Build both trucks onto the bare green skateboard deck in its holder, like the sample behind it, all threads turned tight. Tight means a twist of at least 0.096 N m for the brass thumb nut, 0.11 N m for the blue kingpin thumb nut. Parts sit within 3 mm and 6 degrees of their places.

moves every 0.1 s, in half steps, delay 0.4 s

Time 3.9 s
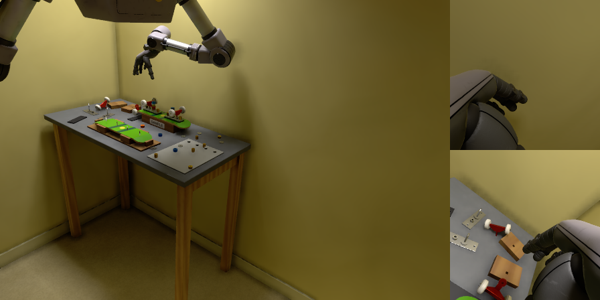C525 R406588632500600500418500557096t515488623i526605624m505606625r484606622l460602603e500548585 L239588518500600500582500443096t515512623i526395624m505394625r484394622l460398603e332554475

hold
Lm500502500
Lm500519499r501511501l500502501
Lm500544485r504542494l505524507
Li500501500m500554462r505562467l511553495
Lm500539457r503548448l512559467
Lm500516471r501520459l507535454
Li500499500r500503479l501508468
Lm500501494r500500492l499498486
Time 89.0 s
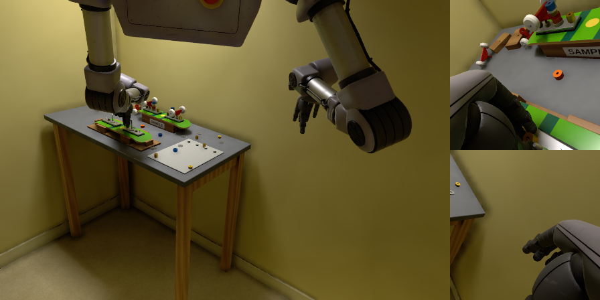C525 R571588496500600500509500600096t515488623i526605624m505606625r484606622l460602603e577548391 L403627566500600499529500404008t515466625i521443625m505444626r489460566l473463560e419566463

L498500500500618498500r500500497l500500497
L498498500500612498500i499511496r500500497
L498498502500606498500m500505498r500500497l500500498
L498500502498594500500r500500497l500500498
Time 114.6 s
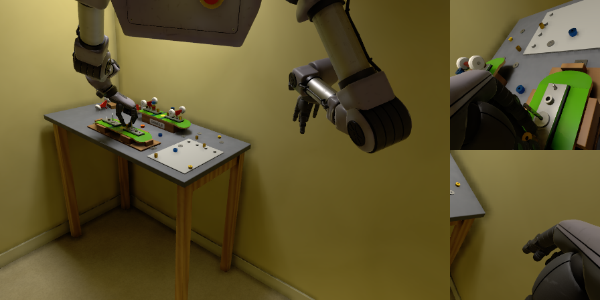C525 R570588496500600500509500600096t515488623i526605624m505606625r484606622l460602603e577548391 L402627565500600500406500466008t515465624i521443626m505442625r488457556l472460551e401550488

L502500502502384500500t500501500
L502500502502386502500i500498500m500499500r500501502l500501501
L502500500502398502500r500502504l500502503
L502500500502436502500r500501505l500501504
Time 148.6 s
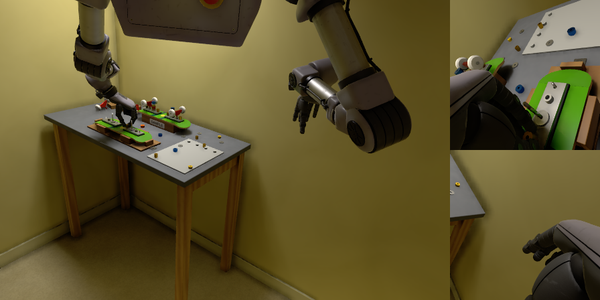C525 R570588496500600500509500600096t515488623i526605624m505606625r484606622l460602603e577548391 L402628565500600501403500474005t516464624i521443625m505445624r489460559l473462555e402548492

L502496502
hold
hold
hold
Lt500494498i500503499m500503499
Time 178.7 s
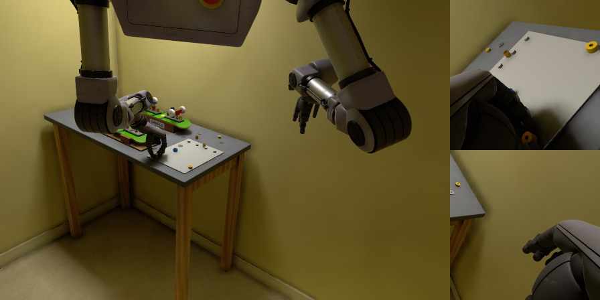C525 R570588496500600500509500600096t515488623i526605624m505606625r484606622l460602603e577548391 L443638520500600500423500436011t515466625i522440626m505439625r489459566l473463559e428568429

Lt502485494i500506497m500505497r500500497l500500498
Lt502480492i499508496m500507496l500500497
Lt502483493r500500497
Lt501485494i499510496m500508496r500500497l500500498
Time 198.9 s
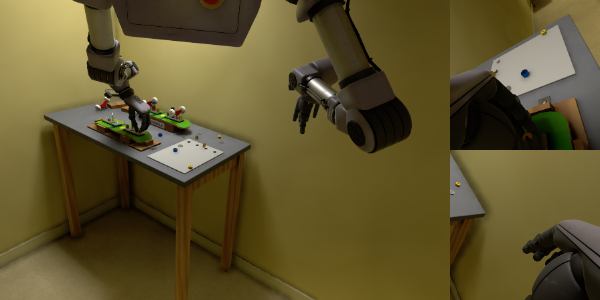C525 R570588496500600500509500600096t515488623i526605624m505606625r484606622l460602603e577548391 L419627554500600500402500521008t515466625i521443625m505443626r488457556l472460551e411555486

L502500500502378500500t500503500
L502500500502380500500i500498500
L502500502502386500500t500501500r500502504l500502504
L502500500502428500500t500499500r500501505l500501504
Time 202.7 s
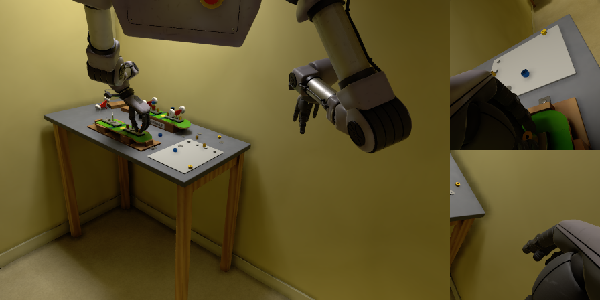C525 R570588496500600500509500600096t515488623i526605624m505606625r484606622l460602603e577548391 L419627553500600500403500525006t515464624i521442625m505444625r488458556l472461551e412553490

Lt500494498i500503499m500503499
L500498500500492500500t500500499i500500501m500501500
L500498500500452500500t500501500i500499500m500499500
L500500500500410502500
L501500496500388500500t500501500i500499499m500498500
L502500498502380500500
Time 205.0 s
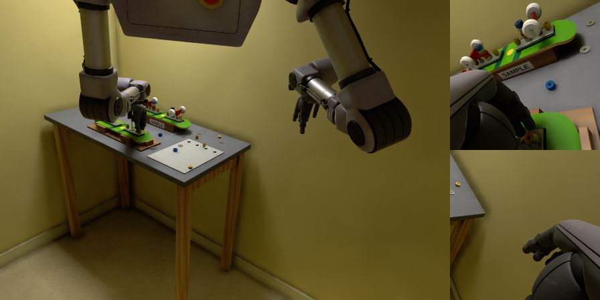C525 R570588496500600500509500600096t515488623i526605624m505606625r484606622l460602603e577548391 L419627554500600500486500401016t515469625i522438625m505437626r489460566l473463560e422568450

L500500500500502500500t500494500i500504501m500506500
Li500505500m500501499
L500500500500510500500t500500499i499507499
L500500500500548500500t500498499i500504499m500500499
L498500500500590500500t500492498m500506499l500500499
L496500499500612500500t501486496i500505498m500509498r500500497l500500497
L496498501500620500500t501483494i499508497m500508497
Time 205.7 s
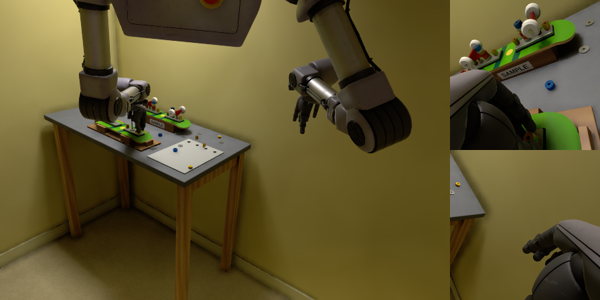C525 R570588496500600500509500600096t515488623i526605624m505606625r484606622l460602603e577548391 L419627553500600500485500401009t515465625i521442626m505441625r489460566l473463560e421568450

L498498502500622498500r500500497l500500497
L498500502500620498500r500500497
L498498502498620498500t501485495m500508497l500500498
L498498502498612500500r500500497l500500498
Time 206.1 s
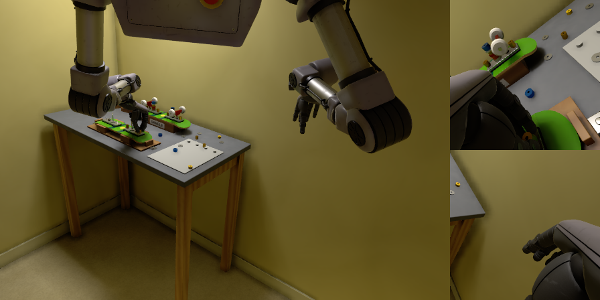C525 R570588496500600500509500600096t515488623i526605624m505606625r484606622l460602603e577548391 L419627553499600500439499420006t516464624i521443626m505442625r489460565l473463558e411566457

L500498502498574500500
L502498500498530500500m500508496r500499497l500499498
hold
Lt499490497i500505498m500506497r500499498l500499498
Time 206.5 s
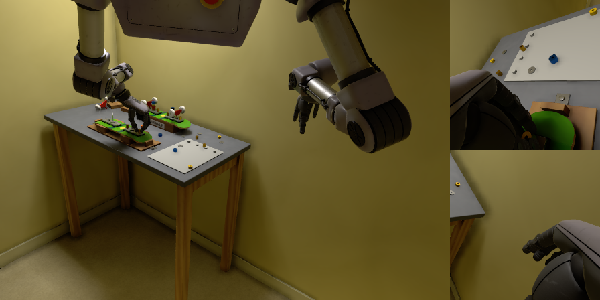C525 R570588496500600500509500600096t515488623i526605624m505606625r484606622l460602603e577548391 L419627553499600501400499492005t516463624i521443625m505442625r489460561l473463555e408558478

Lr500499499
Lr500499499l500499499
L502498500m500505497r500499499l500499499
hold
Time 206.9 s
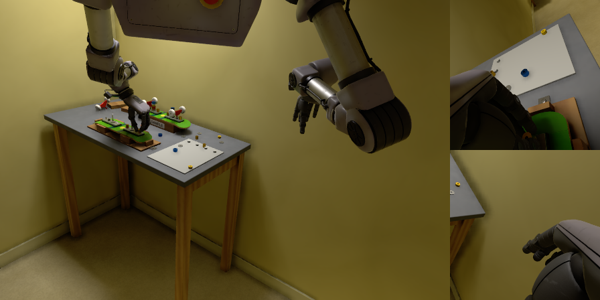C525 R570588496500600500509500600096t515488623i526605624m505606625r484606622l460602603e577548391 L418627553500600500403500525005t516463624i521443625m505443625r488459557l473462553e412553489

hold
Lt500491497i500503499m500504498l500499500
L502498500500492500500t500497499i500501499m500501499l500499500
L502498502500454500500t500501500i500499500m500499500l500501500
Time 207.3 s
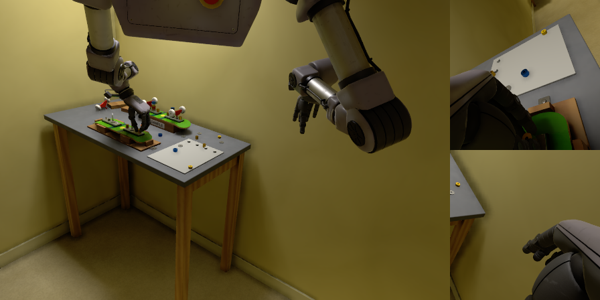C525 R570588496500600500509500600096t515488623i526605624m505606625r484606622l460602603e577548391 L419627553500600500403500525006t515464624i521444625m505443625r488457556l472460551e412553489

L500498502500412500500l500501500
L500500498502388500500i500499500m500499500
L502500498502382500500t500501500i500499500m500498500
L502500500502380498500t500503500i500497500m500497500
L502500500502378498500t500503500i500497500
L502500500502380500500r500501503l500501502
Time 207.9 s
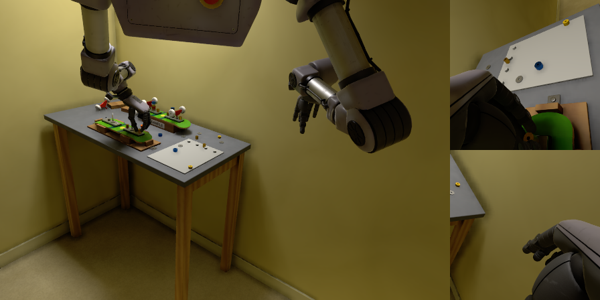C525 R570588496500600500509500600096t515488623i526605624m505606625r484606622l460602603e577548391 L419627554499600499400499494009t516466625i521442625m505442625r488457556l472461551e409558480

L502500500502390500500t500500499r500502506l500501504
L502498502502424500500t500499500i500499500m500499500r500503506l500501506
L500500502502470502500r500501506l500501505
Lr500500504l500501504
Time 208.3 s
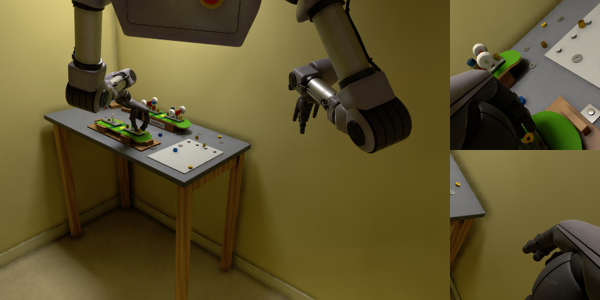C525 R570588496500600500509500600096t515488623i526605624m505606625r484606622l460602603e577548391 L419627553500600499445499416015t515469625i522439625m505439625r488457556l472461551e414567454

Lr500500503
L500500498
Lr500500501
Lt500496499i500503500m500503500l500500501
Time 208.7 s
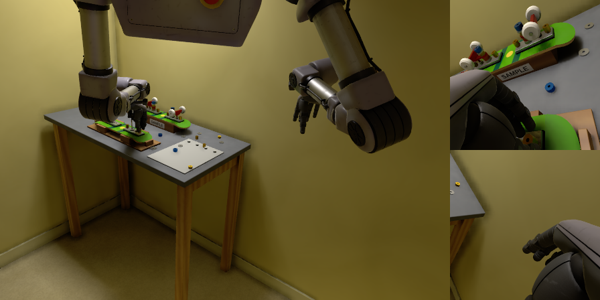C525 R570588496500600500509500600096t515488623i526605624m505606625r484606622l460602603e577548391 L419627554501600500486500401016t515468625i522438625m505438625r489460564l473462557e421568450

Lt500494499i500504500m500504500
L500502500500502500500t500495500i500505500m500504500
Lt500501500i500505500m500505500
L500502500500526500500i500505500m500499500
L498502498500570500500t500494498i500502499m500501499l500500499
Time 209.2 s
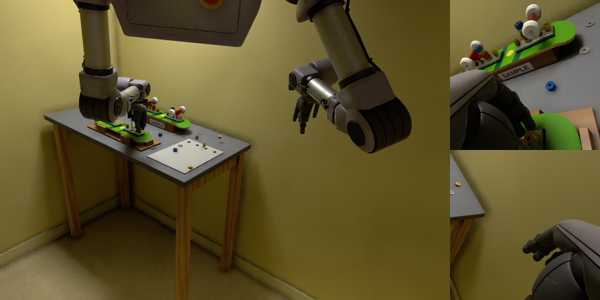C525 R570588496500600500509500600096t515488623i526605624m505606625r484606622l460602603e577548391 L419627554500600500486500401014t515467625i522439625m505438625r489460566l473463559e421568450

L496502497500606500500t501486496i500503498m500504498r500500497l500500498
L496498501500620500500t501483495i500505498m500508497l500500497
L498498502500618500500t501486495i500506497r500500497
L497498504500620498500r500500497l500500497
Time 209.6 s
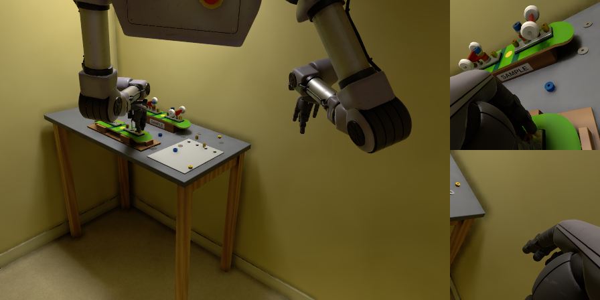C525 R571588496500600500509500600096t515488623i526605624m505606625r484606622l460602603e577548391 L420627554500600500474500403009t515466624i521444626m505441625r489460566l473463560e417568452

L497498504498622498500t500487495i500505498
L497498504498622498500r500500497l500500498
L502496502498592498500t499487496r500499497l500499498
L504496503498552498500
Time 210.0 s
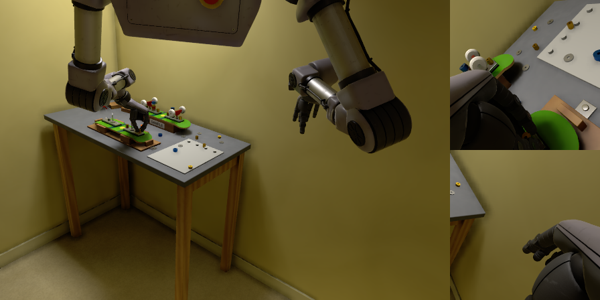C525 R570588496500600500509500600096t515488623i526605624m505606625r484606622l460602603e577548391 L419627553499600500418499443004t516462624i521445625m505442625r489460563l473463557e408564463

L504498501500516500500r500499498l500499498
hold
L504498503
Lt499493497i500502499m500504498
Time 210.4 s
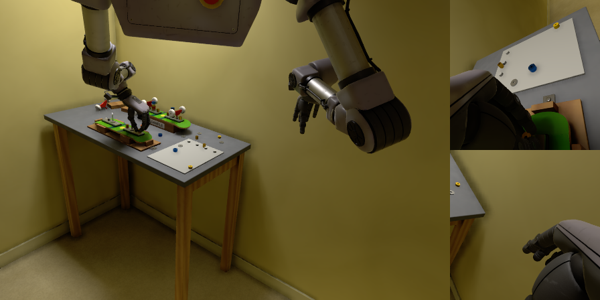C525 R570588496500600500509500600096t515488623i526605624m505606625r484606622l460602603e577548391 L418627553500600500402500522004t517463624i521445624m505442625r488459559l473462554e411553489

Lt501500500i500499500m500501500r500500501l500500501
L504498503500474500500t500501500m500499500
L501498504500430500500i500499500
L500500502500396500500t499500500i500499500m500498500
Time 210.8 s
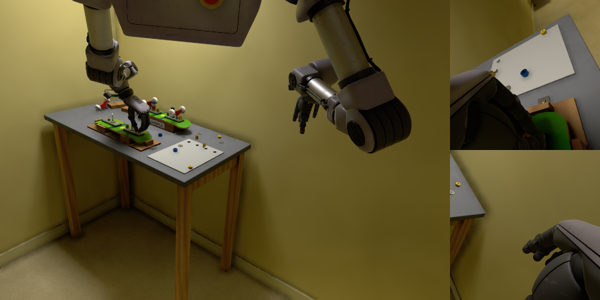C525 R570588496500600500509500600096t515488623i526605624m505606625r484606622l460602603e577548391 L418627553500600500403500525004t516463624i521445624m505442625r488459557l473462552e412553489

L502500500500384500500m500498500
L502500500502382500500t500502500i500498500m500497500
L502500500502380500500t500502499m500498500
L502500500502382500500i500498499
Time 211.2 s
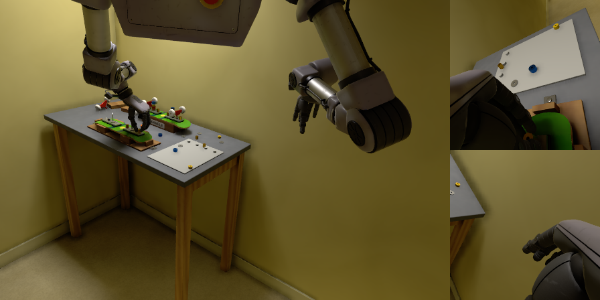C525 R570588496500600500509500600096t515488623i526605624m505606625r484606622l460602603e577548391 L419627554499600500400499504009t517465625i521442625m505441625r488458558l473462553e409556483

L502500500502382500500r500501501l500500501
L502500500502406500500i500499500r500501504l500501503
L502498502504452501500t499501501i500499501r500501505l500501505
L498498502502486502500i500499501r500501505
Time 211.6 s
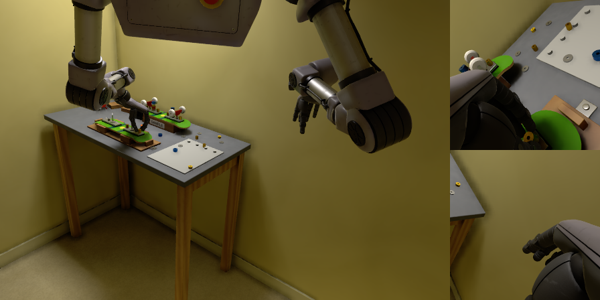C525 R570588496500600500509500600096t515488623i526605624m505606625r484606622l460602603e577548391 L419627554500600499437499423013t516467624i522440625m505438625r488458558l473462553e412566456

L498502500r500500504l500500503
hold
L500502500t500496500i500503500m500504500l500500501
L500504498500502502500t500494500i500504500m500505500r500500501
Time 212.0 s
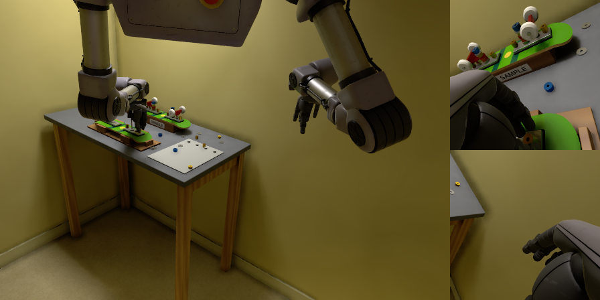C525 R571588496500600500509500600096t515488623i526605624m505606625r484606622l460602603e577548391 L419626554501600500484500401015t516468624i522439625m505438625r489460562l473462556e421568451

L500506498t500494500i500504500m500505500
L500506500500502502500t500499499i500505500m500505500
L500504500500526500500t500495498i500501499m500502499
L500504498500570500500t501488496i500503498m500503497r500500498l500500499
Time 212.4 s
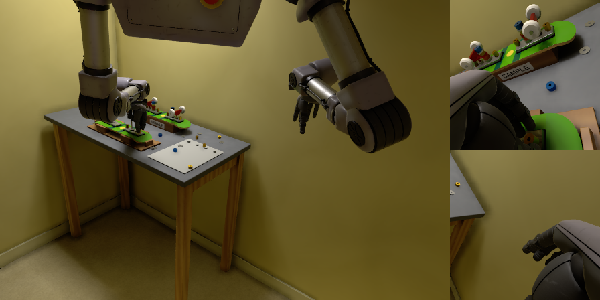C525 R570588496500600500509500600096t515488623i526605624m505606625r484606622l460602603e577548391 L419627554500600500485500401014t515468625i522439625m505439625r489460566l473462559e421568451

L496502497500604500500t502482495i500505498m500506497r500500497l500500497
L498500500500618500500t501483495i499506498m500507497r500500497
L500498500498618500500t500486495i499507498r500500497l500500498
L500500500498620498500r500500497l500500498
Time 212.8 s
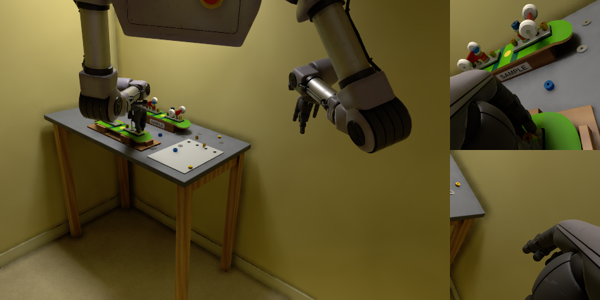C525 R571588496500600500509500600096t515488623i526605624m505606625r484606622l460602603e577548391 L419628554499600500479500402008t515466625i521443625m505443626r489460566l473462559e420568451

L500500500498618498500r500500497l500500498
L500500500498618498500r500500497l500500498
L502498500498596498500
L502498500498550500500r500499497l500499498
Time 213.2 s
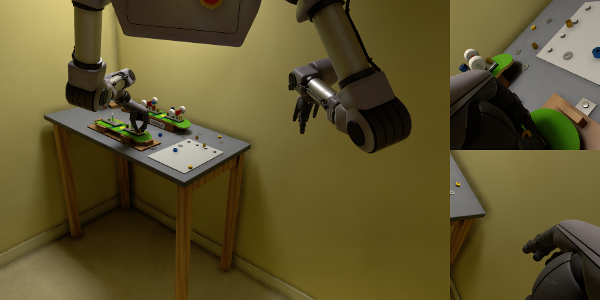C525 R570588496500600500509500600096t515488623i526605624m505606625r484606622l460602603e577548391 L418628553498600501412498453005t516462624i521442625m505443625r489460562l473462556e407562469

hold
hold
Lt499486495i499508497r500499499l500499499
Lt500493498i500504499m500504499
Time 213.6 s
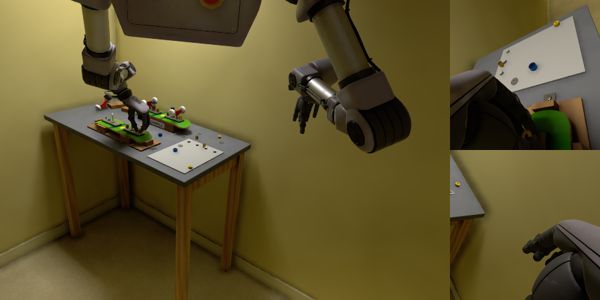C525 R570588496500600500509500600096t515488623i526605624m505606625r484606622l460602603e577548391 L418628554500600501402500518005t516462624i521442625m505443625r489460559l473462554e411554487

L500500500500498500500t501500500i500500501m500501500r500500501l500500501
L500500500500474500500t500501500i500499500m500499500r500501501l500501501
L500502498500432500500
L501502496500398500500t499500499i500499499m500499499
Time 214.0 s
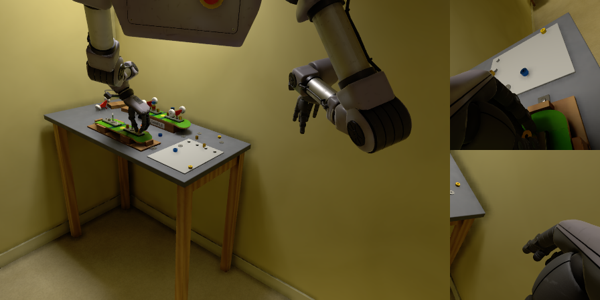C525 R570588496500600500509500600096t515488623i526605624m505606625r484606622l460602603e577548391 L418628554500600501403500525005t516462624i521442625m505443625r488459557l473461552e412553490

L502500498502386500500t500501500m500499500
L502500500502382500500t500503500i500497500m500497500
L502500500502378498500
L502500500502380498500m500498500
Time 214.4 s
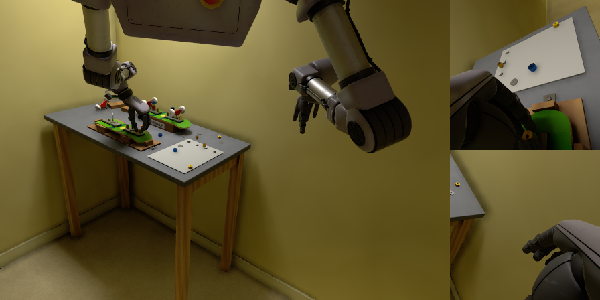C525 R570588496500600500509500600096t515488623i526605624m505606625r484606622l460602603e577548391 L418628553499600500400499495009t516465625i522440625m505441626r488459557l473462553e408559477

L502498500502384500500t500501500i500501500r500501503l500500503
L502498502502408500500i500501500r500501506l500501504
L504498503502450502500r500501506l500501505
Lt499501500r500500505
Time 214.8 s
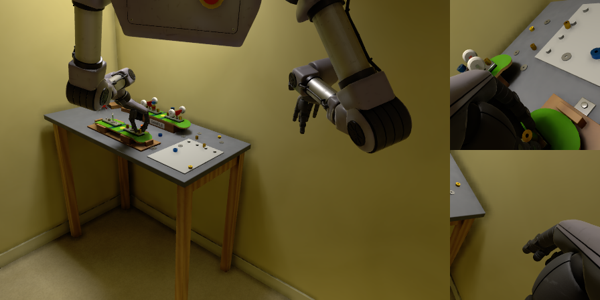C525 R570588496500600500509500600096t515488623i526605624m505606625r484606622l460602603e577548391 L419628553499600499429499429014t516467624i522438625m505439625r488459557l473462553e409565460

L500500500502498502500l500500502
Lr500500502
Lr500500501
Lt500496500i500503500m500504500
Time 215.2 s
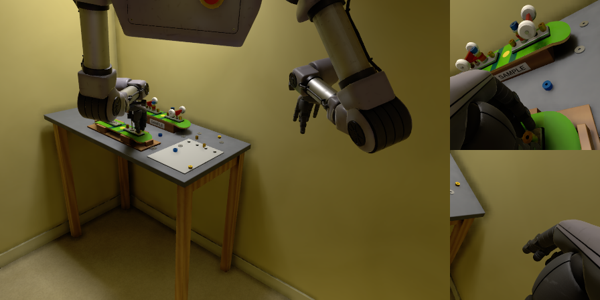C525 R570588496500600500509500600096t515488623i526605624m505606625r484606622l460602603e577548391 L419627554500600499484499401015t516468624i522438625m505438625r489460563l473463558e421568451

Lt500495500i500505500m500505500
L498502500500502500500t500495500i500505500m500505500
Lt500501500i499505500m500506500
L498502500498526500500t500501500i500500499m500506500
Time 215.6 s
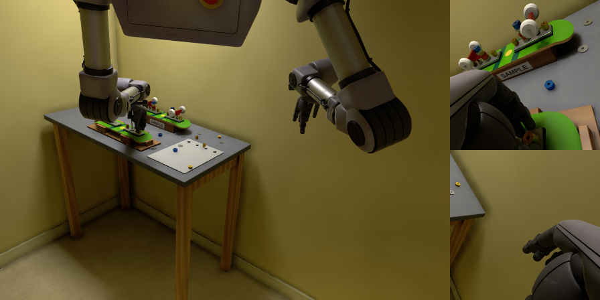C525 R570588496500600500509500600096t515488623i526605624m505606625r484606622l460602603e577548391 L419627554499600500484500401015t515469624i522438625m505438625r489460566l473463559e421568450

L498502498498570500500t500497499i500502499m500501499
L496500497500604500500t501490497i500504499m500501498r500500499
L498500498500616498500t501485495i499508498m500504497r500500497l500500498
L500500500500618498500t501483494i499511496m500506497
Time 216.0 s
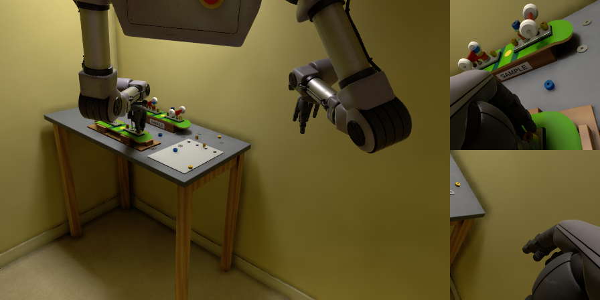C525 R570588496500600500509500600096t515488623i526605624m505606625r484606622l460602603e577548391 L419627554499600500483500401008t515466625i521442626m505444626r489460566l473463559e421568450

L498498502498618498500r500500497l500500497
L498498502498618500500r500500497
L498498502500618500500r500500497l500500498
L500498500500594498500t502485495r500500497l500500498
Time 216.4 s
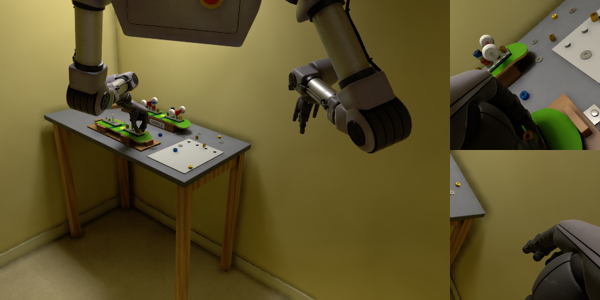C525 R570588496500600500509500600096t515488623i526605624m505606625r484606622l460602603e577548391 L419628553499600500423499436005t515464624i521442626m505445625r489460564l473463558e407564464

L500498500498550498500
Lr500499497l500499498
hold
hold
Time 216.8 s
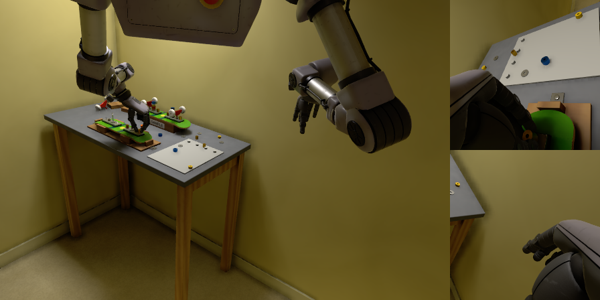C525 R571588496500600500509500600096t515488623i526605624m505606625r484606622l460602603e577548391 L418628554500600501401499512005t515464624i521442626m505445625r489460560l473463555e411554487

Lt500492498i500505499m500503499
L500498500500492502500t500501500i500501500m500501500r500501501l500501501
L500500500500454502500i500499500m500499500
L498500498500414500500t500501500r500500501
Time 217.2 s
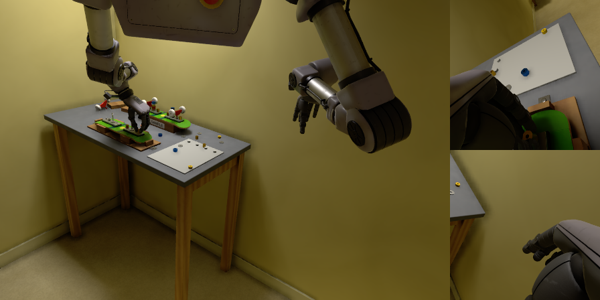C525 R570588496500600500509500600096t515488623i526605624m505606625r484606622l460602603e577548391 L418628553500600501403500524005t515464624i521442625m505445625r488459557l473462553e412553489

L497500493500390500500i500499500m500499500
L501500496500382500500t500501500i500499500m500500499
L502500500502380498500t500503500i500497500m500498499
L502500500502380498500
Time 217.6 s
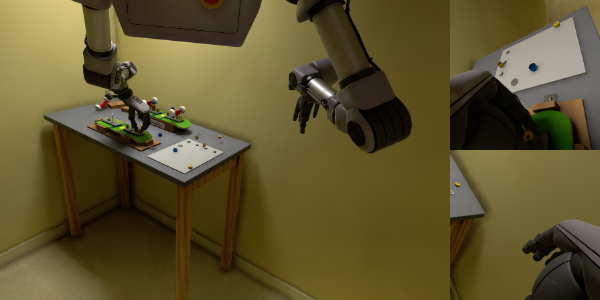C525 R571588496500600500509500600096t515488623i526605624m505606625r484606622l460602603e577548391 L419628554499600500400499504008t515466624i521441626m505444626r489460558l473463554e411555486

L502500500502380500500
L504498503502390500500t500500499m500498500r500500502l500500502
L504496503504426501500t500499500r500501504
L502498500t500500501r500501505l500500503
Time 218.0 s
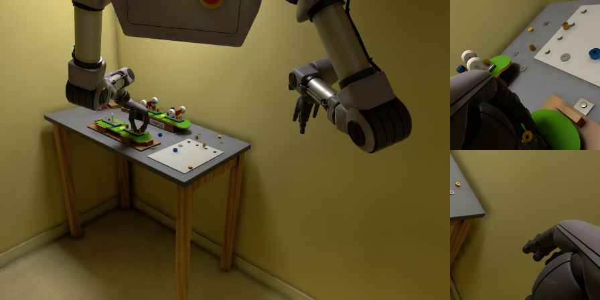C525 R570588496500600500509500600096t515488623i526605624m505606625r484606622l460602603e577548391 L418628553499600499429499430013t515467624i522439626m505441625r488459558l473463554e408564463

L498500500502494502500i500500499m500499500r500500505l500500503
Ll500500503
Lr500500502
Lt500500499
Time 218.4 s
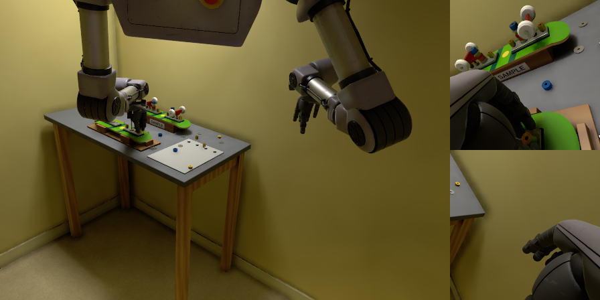C525 R571588496500600500509500600096t515488623i526605624m505606625r484606622l460602603e577548391 L419627554500600500483500401015t515468624i522437626m505439625r489460562l473463556e420568450

Lr500500501
hold
L498502500
hold
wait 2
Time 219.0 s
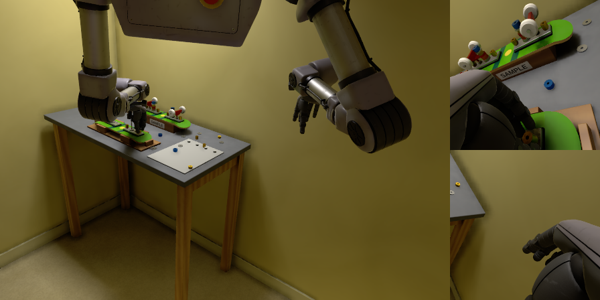C525 R570588496500600500509500600096t515488623i526605624m505606625r484606622l460602603e577548391 L419627553500600500483500401015t515468624i522438625m505438625r489460566l473463559e421568450

L502498500t500498500i500502500m500503500
L502496502500502500500t500496500i500504500m500504500
Lm500504500
L500498502500510500500t500497500i500504500m500505500
L500500500500546500500t500501500i500504500m500505500
L498500500500588500500i500504500m500499500
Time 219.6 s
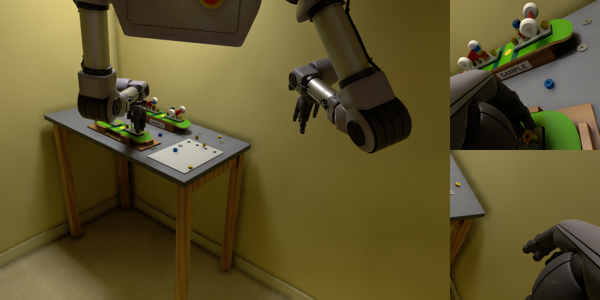C525 R570588496500600500509500600096t515488623i526605624m505606625r484606622l460602603e577548391 L419628553500600500483500401015t515468624i522438625m505439625r489460566l473463559e421568450

L498500500500610500500t500499500i500499500m500501500
L498500498498618498500t500491498i500503499m500503499r500500499
L498500500498618498500t501486496i499506497m500507497r500500497l500500498
L498498502498616498500t501484495i499508497m500508496
